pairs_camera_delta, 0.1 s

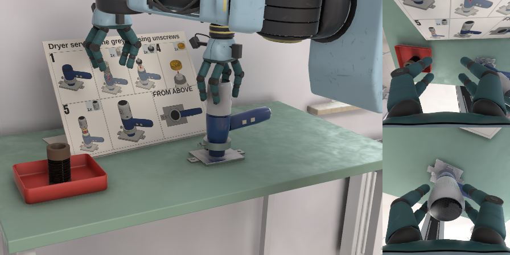R 68 -81 1241, -2 95 32, 62 -24 75, 59, tips 19 -37 131, 19 37 131, -19 37 131, -19 -37 131. L -179 -149 1190, -3 95 32, 83 -16 54, 51, tips 19 34 131, 19 -33 131, -19 -33 131, -19 33 131. Base. Camera 477, 3 -95 -32

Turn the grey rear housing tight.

R: position x=-1 y=+0 z=+0 rotation rx=+0.8 ry=-28.5 rz=-9.5 index index_x=+0 index_y=+1 index_z=+0 middle middle_x=+0 middle_y=+1 middle_z=+0 ring ring_x=+0 ring_y=+0 ring_z=+0 | L: position x=+0 y=+0 z=+0 rotation rx=-0.1 ry=+0.0 rz=+0.0 grip=-1 thumb thumb_x=+0 thumb_y=+0 thumb_z=+0 index index_x=+0 index_y=+0 index_z=+0 middle middle_x=+0 middle_y=+0 middle_z=+0 ring ring_x=+0 ring_y=+0 ring_z=+0 | base forward=+0 left=+0 turn_left=+0.0
